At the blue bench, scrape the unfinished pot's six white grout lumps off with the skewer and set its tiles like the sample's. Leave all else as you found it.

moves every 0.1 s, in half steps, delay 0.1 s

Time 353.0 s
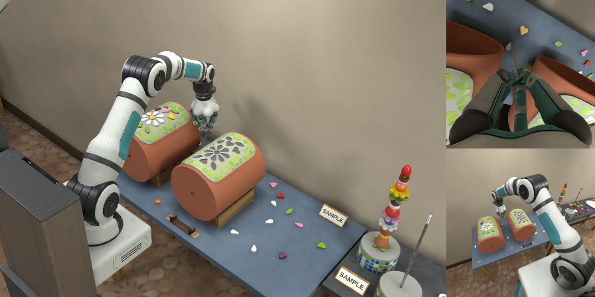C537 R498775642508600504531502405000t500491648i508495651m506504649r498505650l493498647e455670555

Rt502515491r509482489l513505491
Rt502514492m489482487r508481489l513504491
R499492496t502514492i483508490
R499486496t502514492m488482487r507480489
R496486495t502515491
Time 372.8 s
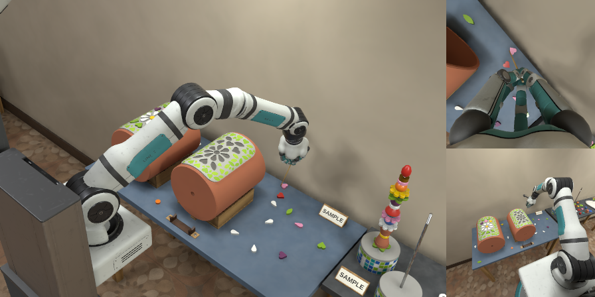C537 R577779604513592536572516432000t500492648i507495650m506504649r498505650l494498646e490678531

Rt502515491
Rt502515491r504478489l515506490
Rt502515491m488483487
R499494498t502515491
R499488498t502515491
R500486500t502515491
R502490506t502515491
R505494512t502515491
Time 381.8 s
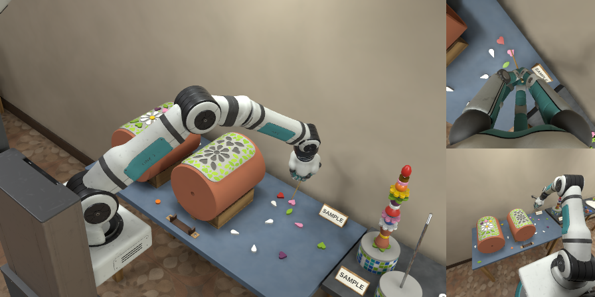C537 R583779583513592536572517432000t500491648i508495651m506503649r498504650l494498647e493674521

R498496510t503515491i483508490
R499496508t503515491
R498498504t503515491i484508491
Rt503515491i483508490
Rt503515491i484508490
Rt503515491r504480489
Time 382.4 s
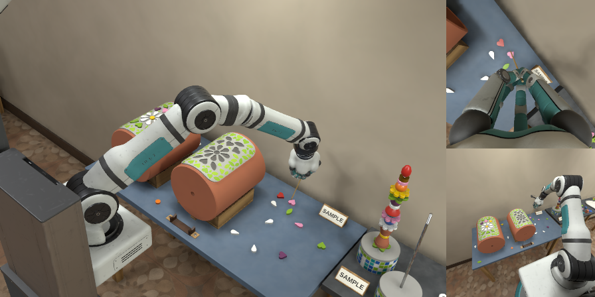C537 R583779585513592536572516432000t500491648i508495651m506503649r498504650l494497646e493675522

Rt503515491i483508490
Rt503515491
Rt503515491
Rt503515491i484508490
R500500500t503515491
R504500502t503515491
R505500503t503515491r505479489
R505500503t503515491
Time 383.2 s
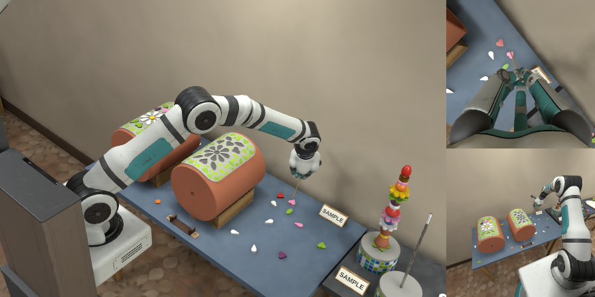C537 R584779585513592536572516432000t500492647i507495650m506504649r497505650l494498646e493675522

Rt503515491
R497502497t503515491i484508491
R493502488t503515491l515507489
R486500480t503515491
R486500480t503515491i483508489
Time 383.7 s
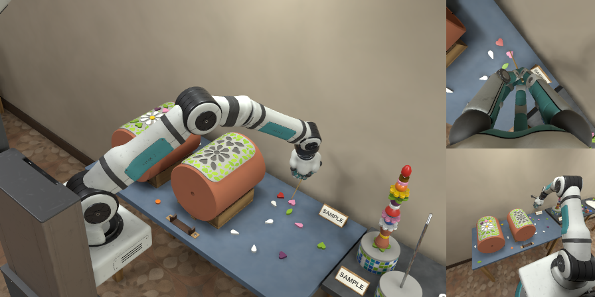C537 R584779584513592536572516432000t500491648i508495651m506503649r498504650l494497646e493676522

R490498485t503515491
Rt503515491i484508490
R500496500t503515491
R504496505t503515491i483508490
R505494509t503515491i484508490
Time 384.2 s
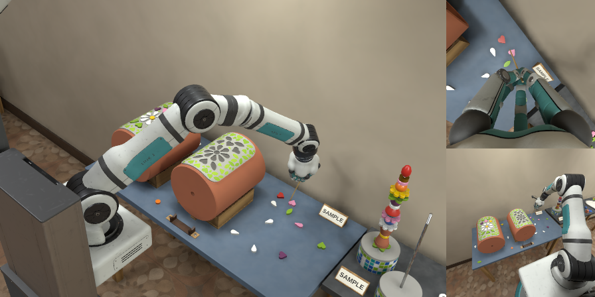C537 R583779582513592536572517432000t500491648i508495650m506503649r498504650l494498646e492673521

R504494507t503515491i483508490
Rt503515491i484508490m487481485
Rt503515491i483508490
R499498498t503515491i484508490
Rt503515491
Rt503515491
Rt503515491
Rt503515491i483508490
Rt503515491i484508491
R497496500500498500500t503515491
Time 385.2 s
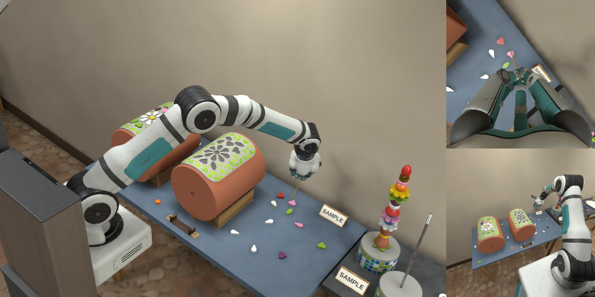C537 R583779583513592536572516432000t500491648i508495650m506503649r498504650l494497646e493674522

R497490500t503515491
R489482512499496498500t503515491
R475474529499490496500t503515491i483509490
R456468550499482493500t503515491i484508490
R439464567499474493500t503515491
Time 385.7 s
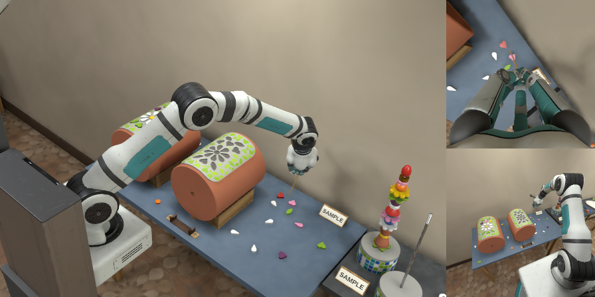C537 R580775588513592536576515436000t500491648i508495651m506503649r498504650l494497646e491672523

R429462577499470490500t503515491
R423462580499468490500t503515491i483509490
R419460581501468489500t503515491i484508490
R418460579504470489500t503515491
R416462578504470489500t503515491m486481485
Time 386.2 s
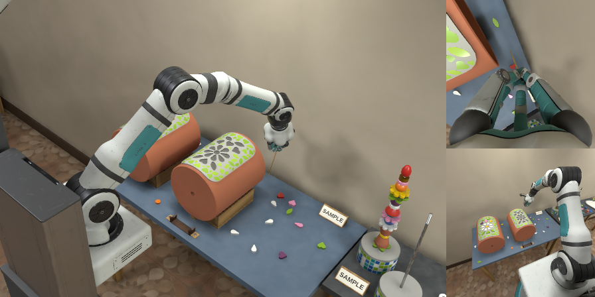C537 R560765609511591540591506460000t500491648i508495651m506503649r498504650l494497646e480665528

R414464575504470489500t503515491
R410468570504472489500t503515491
R407472567505472491500t503515491r505480489
R401478559504470492500t503515491i484508491
R396486553501470492500t503515491
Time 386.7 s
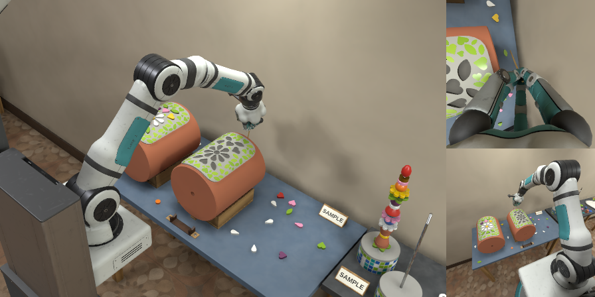C537 R536757629509589545599497486000t500491648i508495650m506503649r498504650l494497646e468658532

R393494540498468491500t503515491
R389504523494462490500t503515491l515506490
R390512503487456487500t503515492l515505490
R395520486481452487500t503515491i484509490l515506490
R401524476478448487500t503515491
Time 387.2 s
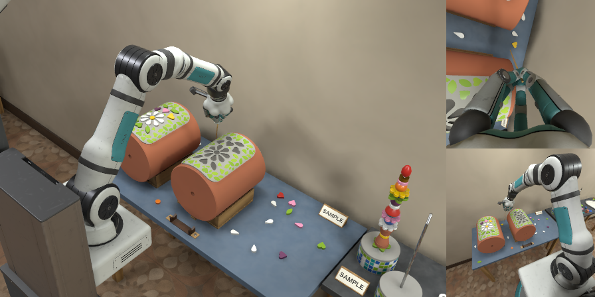C537 R506758635503591541597487521000t500491648i507495651m506503649r497505650l494498646e456653534

R405528467477448485500t503515491
R408528462477448485500t503515491
R413530458477448488500t503515491
R428532464481454490500t503515491r506479488
R450538474486468493500t503515491
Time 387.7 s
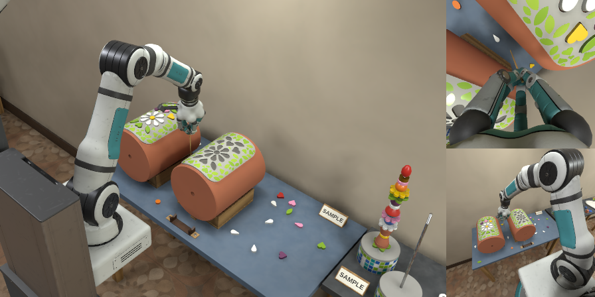C537 R482766626500598522573485566000t500492648i507495650m506504649r497505650l493498647e447650534

R472534485492482496500t503515491
R491522492t503515491
R499510496t503515491
Rt502515491
Rt502515491
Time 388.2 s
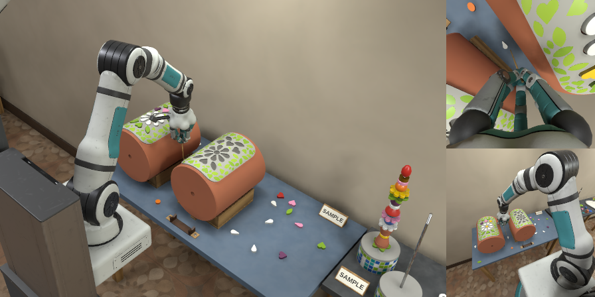C537 R476773623501599517564487575000t500492648i507495650m506504649r497505650l493498647e445651536

Rt502515491
Rt502515491
Rt502515491
Rt502515491
Rt502515491
Rt502515491
Rt502515491r507479488
Rt502515491
R500502497t502515491
R499508496t502515491
R498514494t502515491
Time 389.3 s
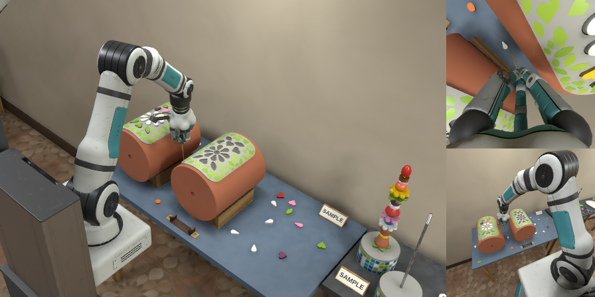C537 R476774623501599517565487575000t500492648i507495651m506504649r497505650l493498647e445651536

R498516494t502515491
R496512493t502515491
R497504490t502515491
R495500481t502515491
R491500471t502515491
